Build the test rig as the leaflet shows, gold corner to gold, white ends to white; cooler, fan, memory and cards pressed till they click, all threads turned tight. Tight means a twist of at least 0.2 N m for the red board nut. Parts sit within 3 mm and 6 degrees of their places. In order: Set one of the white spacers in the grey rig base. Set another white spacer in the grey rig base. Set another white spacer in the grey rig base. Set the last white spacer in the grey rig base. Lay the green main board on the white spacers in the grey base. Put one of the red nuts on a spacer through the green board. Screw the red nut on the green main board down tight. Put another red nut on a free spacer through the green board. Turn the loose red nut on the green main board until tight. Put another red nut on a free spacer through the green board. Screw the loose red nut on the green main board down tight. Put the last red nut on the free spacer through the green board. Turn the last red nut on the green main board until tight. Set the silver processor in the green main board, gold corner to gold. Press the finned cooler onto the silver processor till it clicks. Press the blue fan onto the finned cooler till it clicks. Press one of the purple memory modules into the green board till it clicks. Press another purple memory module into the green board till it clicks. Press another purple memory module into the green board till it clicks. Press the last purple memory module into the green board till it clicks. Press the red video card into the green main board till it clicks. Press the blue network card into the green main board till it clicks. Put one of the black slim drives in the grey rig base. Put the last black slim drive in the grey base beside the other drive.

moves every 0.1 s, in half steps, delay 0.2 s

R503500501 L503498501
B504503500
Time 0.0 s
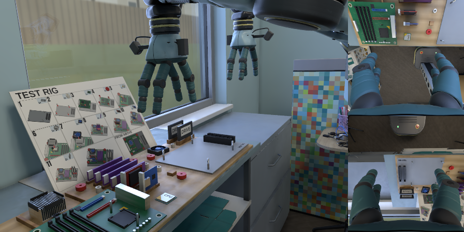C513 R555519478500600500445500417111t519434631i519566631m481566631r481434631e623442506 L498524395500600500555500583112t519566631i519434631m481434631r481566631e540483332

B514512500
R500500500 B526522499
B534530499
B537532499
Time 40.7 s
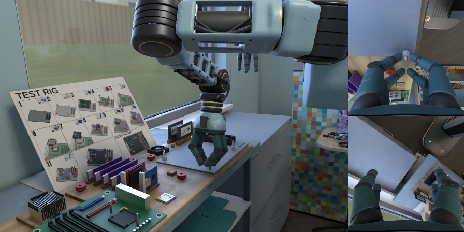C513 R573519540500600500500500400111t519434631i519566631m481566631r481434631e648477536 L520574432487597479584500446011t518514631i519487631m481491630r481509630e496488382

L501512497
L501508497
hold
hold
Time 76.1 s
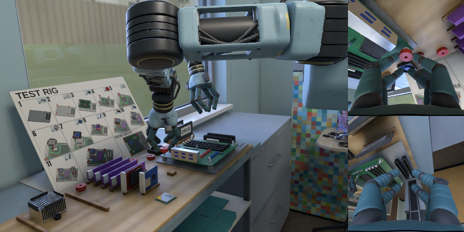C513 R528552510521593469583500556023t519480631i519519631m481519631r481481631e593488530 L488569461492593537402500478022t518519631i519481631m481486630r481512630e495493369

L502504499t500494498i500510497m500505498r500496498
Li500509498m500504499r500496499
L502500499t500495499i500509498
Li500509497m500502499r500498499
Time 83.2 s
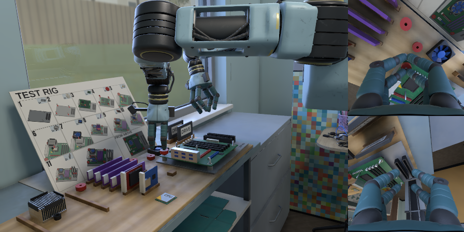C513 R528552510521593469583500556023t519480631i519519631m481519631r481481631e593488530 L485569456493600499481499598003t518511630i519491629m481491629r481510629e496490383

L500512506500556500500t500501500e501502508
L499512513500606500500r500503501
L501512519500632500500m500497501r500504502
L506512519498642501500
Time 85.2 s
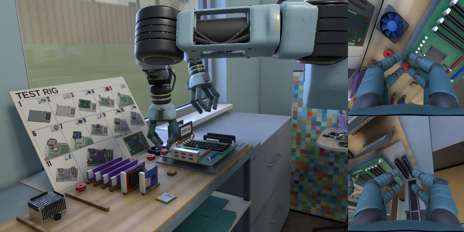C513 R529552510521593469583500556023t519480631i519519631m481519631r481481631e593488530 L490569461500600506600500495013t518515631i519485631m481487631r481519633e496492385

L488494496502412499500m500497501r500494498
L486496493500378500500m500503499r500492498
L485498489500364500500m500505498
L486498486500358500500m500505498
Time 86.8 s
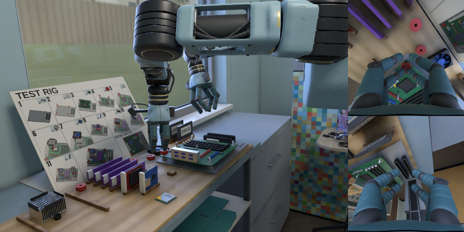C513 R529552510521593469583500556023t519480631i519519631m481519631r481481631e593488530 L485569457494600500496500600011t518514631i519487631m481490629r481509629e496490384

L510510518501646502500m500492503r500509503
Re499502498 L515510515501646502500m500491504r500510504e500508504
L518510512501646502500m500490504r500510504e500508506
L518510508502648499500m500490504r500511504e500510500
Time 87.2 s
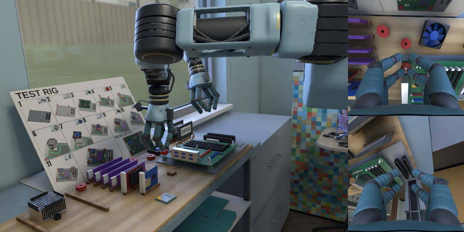C513 R529552510521593469583500556023t519480631i519519631m481519631r481481631e593488530 L486569460496600505570500571011t518514631i519486631m481490629r481510629e496492385

L519510505502640499500m500489504r500508503e500510500
L514510503502602499500r500498499
Lm500488504r500495498
Lm500488505
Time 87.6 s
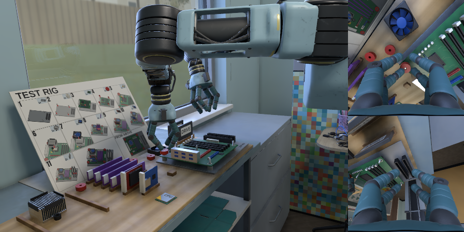C513 R529552510521593469583500556023t519480631i519519631m481519631r481481631e593488530 L489569461500600506600500504011t518514631i519486631m481489630r481519633e496492385

Lm500487505r500497499
L500510500
Lm500486505
Lm500486505
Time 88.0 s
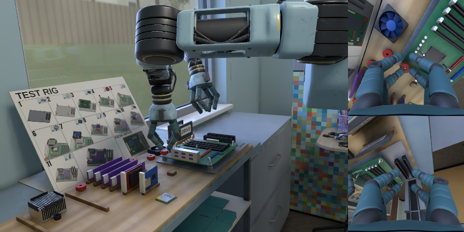C513 R529552510521593469583500556023t519480631i519519631m481519631r481481631e593488530 L490569461500600506600500495011t518514631i519486631m481489630r481514631e496492385

Lm500485505
Lt500502500i500498500m500483505r500502500
L500506500m500482505
L499498498504500498500m500481505
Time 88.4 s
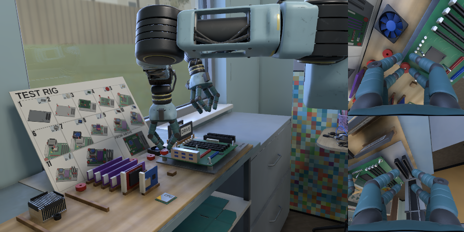C513 R529552510521593469583500556023t519480631i519519631m481519631r481481631e593488530 L490569461500600506600500495012t518514631i519486631m481489630r481514631e496492385

L493498499504466498500m500481504
L486498497502422499500m500486503
L484496494501384502500m500505498
L485496491501366502500m500511497
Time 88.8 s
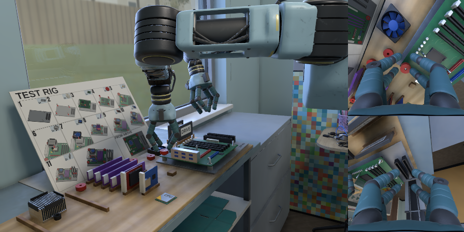C513 R528552510521593469583500556023t519480631i519519631m481519631r481481631e593488530 L488569461500600506599499511015t518515631i519485631m481472635r481516631e496492384

L488498486501360502500m500512497
L487500484500358500500t500498500i500502500m500510498r500498500e501494502
L490500482500358500500t500495499i500509497m500512496r500491497e502488504
L494500481500358500500t500498500i500502500m500504499r500498500
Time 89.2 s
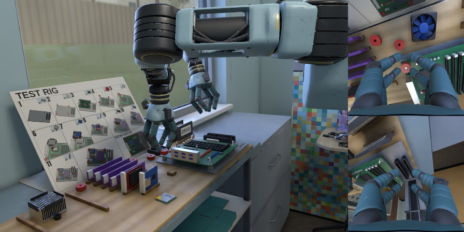C513 R528552510521593469583500556023t519480631i519519631m481519631r481481631e593488530 L486569459495600504555500584013t518515631i519485631m481484632r481515631e496491384

L500498478500358500500t500491497i500515494m500515494r500485494
L502500478500360500500t500501501i500497501m500498501r500502501
L502504484498394501500t500502501
L502510490
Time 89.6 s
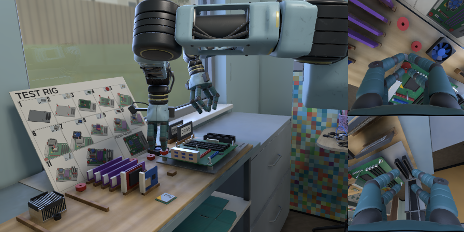C513 R528552510521593469583500556023t519480631i519519631m481519631r481481631e593488530 L485569456494600500487500599000t518509629i519494628m481493629r481507629e496490384

L503510501500510500500
L499512509500572500500m500496501r500504501
L500510515500616500500m500495502r500505502
L503510518501636502500m500494502
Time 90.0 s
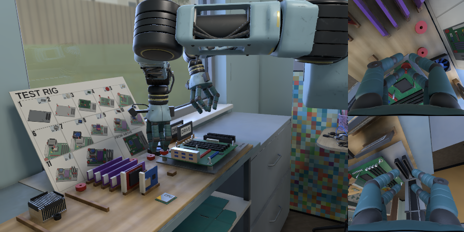C513 R529552510521593469583500556023t519480631i519519631m481519631r481481631e593488530 L485569456494600499477500597010t518513631i519487631m481490630r481510630e496490384

L508510518501642502500m500494503r500506503e500508506
L511510517501644502500m500493503r500507503e500508506
L514510514501646502500e500508506
L516510513501646502500m500492503r500508503e500510506
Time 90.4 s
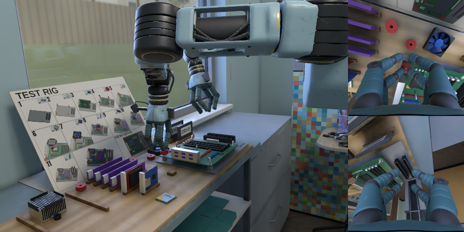C513 R529552510521593469583500556023t519480631i519519631m481519631r481481631e593488530 L486569459495600504551500586011t518513631i519487631m481489630r481511630e496491385

L519510509503646501500
L519510505503642501500m500491504r500509503
L516510502502610499500m500491504r500510504
L509510501502566499500m500490504
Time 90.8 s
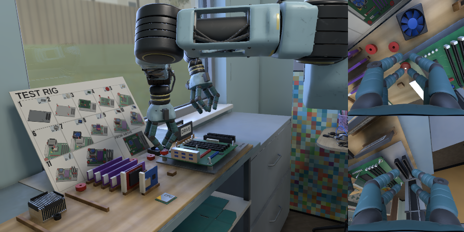C513 R529552510521593469583500556023t519480631i519519631m481519631r481481631e593488530 L488569461499600506598500522011t518513631i519487631m481489630r481511630e496492385

Lm500489504r500505502
Lr500497499
Lm500488504r500495498
Lr500495498
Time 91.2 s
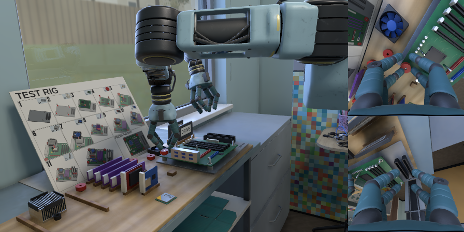C513 R529552510521593469583500556023t519480631i519519631m481519631r481481631e593488530 L490569461500600506600500494011t518513631i519487631m481489630r481519633e496493385

L502508499t500502500i500498500m500485504r500499498
L502502499m500484504r500500499
L497496499502484499500m500483505
L490496498502444499500m500484504
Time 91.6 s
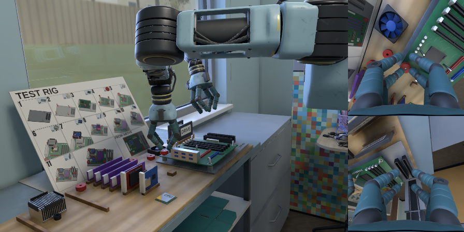C513 R529552510521593469583500556023t519480631i519519631m481519631r481481631e593488530 L490569461500600506600500494013t518515631i519485631m481487630r481515631e496492385

L485496495502402499500m500501500
L486496493501374502500m500508497
L486498488501362502500m500510497e501488508
L488498486500360500500m500507498
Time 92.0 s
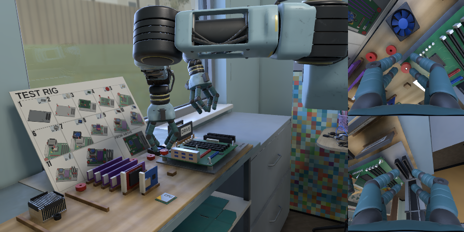C513 R528552510521593469583500556023t519480631i519519631m481519631r481481631e593488530 L487569461498600506593499537014t518515631i519485631m481477633r481515631e496492384

L489500483500358500500t500498499i500503499m500506498r500497499
L492500482500358500500t500489496i500515494m500517493r500485494
L495500478498358501500t500496499i500506498m500507498r500494498
L500500478498358501500t500487495i500519491m500520491r500481491
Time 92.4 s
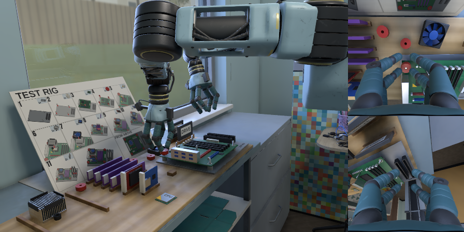C513 R528552510521593469583500556023t519480631i519519631m481519631r481481631e593488530 L485569458494600503537499593009t518512630i519488630m481487630r481512630e496490384

L502502480498374501500t500505502i500493503m500494503r500507503
L504508488501416502500r500507503
L502510495501474502500
L500510506500542500500r500505502e501502508
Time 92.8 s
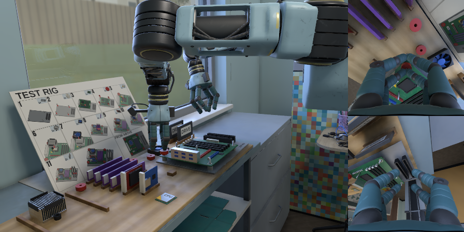C513 R528552510521593469583500556023t519480631i519519631m481519631r481481631e593488530 L485569455494600498468500595003t518511630i519491629m481492629r481509629e496490384

L499510513500596500500m500494503r500505503
L501510517500628500500m500493503r500506503
L505510517500640500500m500492503r500507503
L510510518501644502500m500491503r500508503
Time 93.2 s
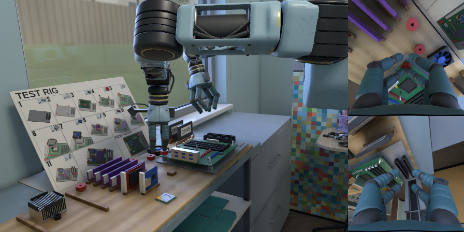C513 R529552510521593469583500556023t519480631i519519631m481519631r481481631e593488530 L485569457494600501504499600011t518513631i519486631m481491629r481509629e496490384

L513510516501644502500m500490503r500509503
L516510513501644502500m500490503
L517510510501644502500m500489504r500510504
Re497504499 L518510506503646501500m500489504r500510504e501508502
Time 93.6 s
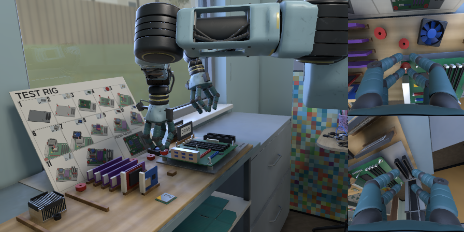C513 R529552510521593469583500556023t519480631i519519631m481519631r481481631e593488530 L487569460496600505575500566011t518513631i519486631m481490629r481510630e496492385

L519510503503628501500m500489504r500510504
L513510501502588499500m500489504r500511503
Lm500489504r500509503
Lm500489504r500498499
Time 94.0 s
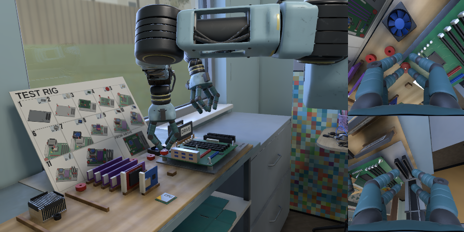C513 R529552510521593469583500556023t519480631i519519631m481519631r481481631e593488530 L489569461500600506600500501011t518513631i519486631m481488630r481518633e496492385

Lm500488504r500494498
hold
Lt500502500i500498500m500486504r500498498
L500506500m500485504r500500499
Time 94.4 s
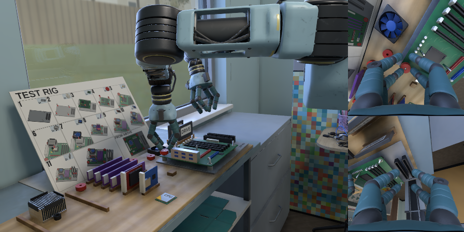C513 R529552510521593469583500556023t519480631i519519631m481519631r481481631e593488530 L490569461500600506600500494011t518513631i519486631m481488630r481516632e496492385

L499498498502498499500m500484504r500501500
L493496499502466499500
L488496496502422499500m500498500
L486494493503384501500m500508498
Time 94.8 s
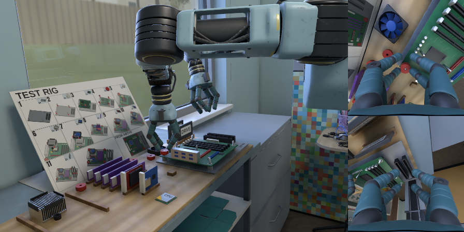C513 R528552510521593469583500556023t519480631i519519631m481519631r481481631e593488530 L489569461500600506600500499014t518515631i519485631m481475634r481516631e496492385

L485496491501366502500m500510497
L486498488500360500500
L488500486500358500500t500498500i500502500m500506499r500498500e501492508
L490502482500358500500t500495498i500509497m500510496r500491496e502488504
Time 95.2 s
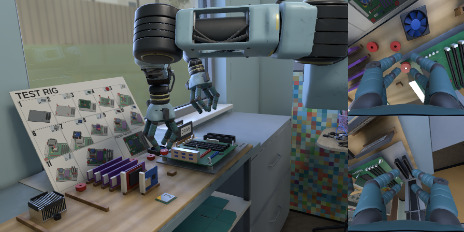C513 R529552510521593469583500556023t519480631i519519631m481519631r481481631e593488530 L486569460496600505577500563015t518515631i519484631m481482631r481516631e496491384

L493500479500358500500t500499500i500502500m500502500r500498500
L499500477498356501500t500493497i500512495m500513495r500487495
L502498478498360501500t500502501i500497501m500498501r500502501
L504504483498394501500r500503501
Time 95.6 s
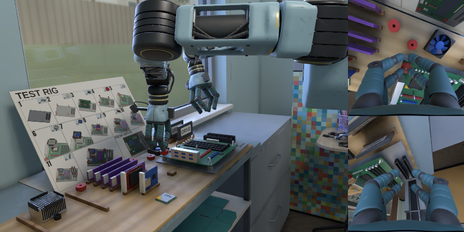C513 R528552510521593469583500556023t519480631i519519631m481519631r481481631e593488530 L485569457494600501507499600006t518512630i519490630m481489630r481511630e496489384

L502510490t500504502i500494503
L500512500500510500500
L499510509500572500500m500497502r500504502
L500510515500616500500m500496502
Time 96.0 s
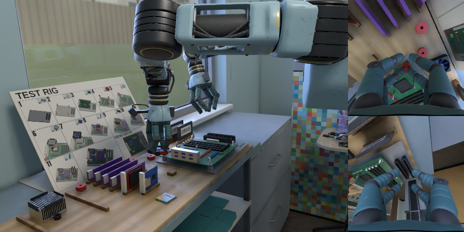C513 R529552510521593469583500556023t519480631i519519631m481519631r481481631e593488530 L485569455494600498466500594011t518514631i519487631m481489629r481511629e496490384

L503510518501636502500r500504502e500508506
L508510518501642502500m500495503r500505503e500508506
L511510517501644502500r500506503e500508506
L515510515501646502500m500494503e500514504
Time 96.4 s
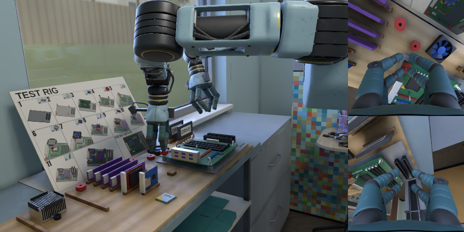C513 R529552510521593469583500556023t519480631i519519631m481519631r481481631e593488530 L485569458494600503533500594011t518514631i519486631m481489630r481511630e496490384

L516512513501646502500r500507503e500514504
L519512509503646501500m500493503e500514504
L520510507502642499500r500500499
L515510505502610499500m500492504r500498499
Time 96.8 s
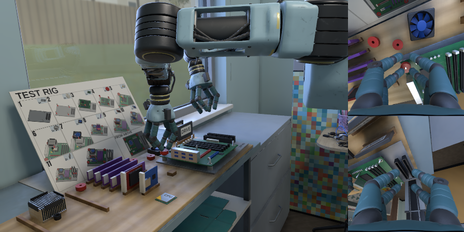C513 R529552510521593469583500556023t519480631i519519631m481519631r481481631e593488530 L488569460497600505591500541011t518514631i519486631m481489630r481516632e496491385

Lm500491504r500497499
L505510502504530498500
Lm500490504
Lm500490504
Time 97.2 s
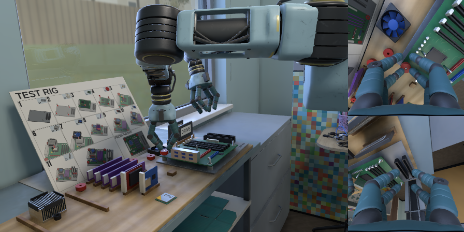C513 R529552510521593469583500556023t519480631i519519631m481519631r481481631e593489530 L489569461500600506600500495011t518514631i519486631m481489630r481514632e496492385

Lm500489504
hold
L502508499t500502500i500498500m500486504r500502500
L502502499
L497498499502484499500m500485504
L490498498502442499500m500485504
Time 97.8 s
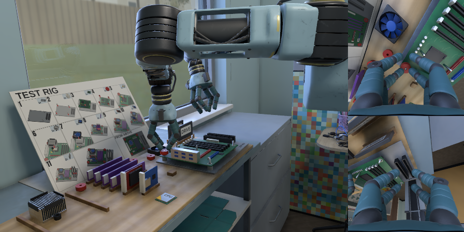C513 R529552510521593469583500556023t519480631i519519631m481519631r481481631e593489530 L490569461500600506600500494013t518515631i519486631m481488630r481514632e496492385

L485496495502402499500m500499500
L485496491500374500500m500507498
L486498488500364500500m500509497
L488500486500360500500m500507498e501488508
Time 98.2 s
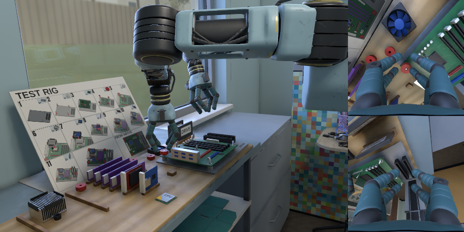C513 R528552510521593469583500556023t519480631i519519631m481519631r481481631e593489530 L488569461499600506596500528015t518516631i519485631m481476634r481516632e496492384

L489500483501358502500t500498499i500504498m500507497r500495498
L492500482501358502500t500490496i500517493m500518493r500483493
L496498480498358501500t500496499i500507498m500507498r500493498
L500498478498358501500t500493498i500512496m500512496r500487495
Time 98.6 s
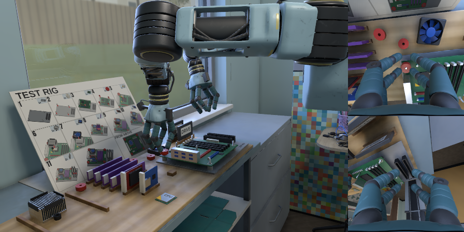C513 R528552510521593469583500556023t519480631i519519631m481519631r481481631e593488530 L485569459494600503547500588013t518515631i519486631m481485631r481514631e496490384

L502502480500374500500t500504502i500492503m500494503r500507503
L503508486500416500500t500504502i500492503
L502512495500474500500
L500510504500542500500m500495502
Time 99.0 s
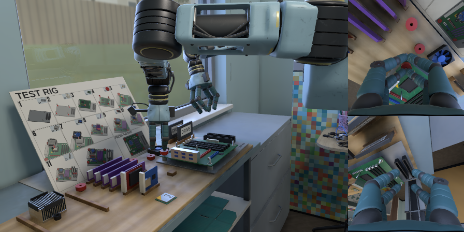C513 R528552510521593469583500556023t519480631i519519631m481519631r481481631e593488530 L485569455493600499473500596001t518511630i519493629m481492629r481508629e496489384

L499510513498596501500m500494502r500506502
L501510517498626501500m500493502r500506502e501508508
L506510519501640502500r500507502e500506506
L510510518501644502500m500492503r500508503
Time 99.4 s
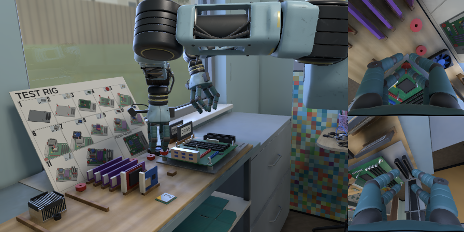C513 R529552510521593469583500556023t519480631i519519631m481519631r481481631e593488530 L485569456494600500495500600011t518514631i519487631m481491629r481510629e496490385

L513510516501646502500m500491503r500509503
L516510513501646502500m500490504r500509504
L517510510500644500500m500490504r500510504
L520510507502644499500m500489504r500510504
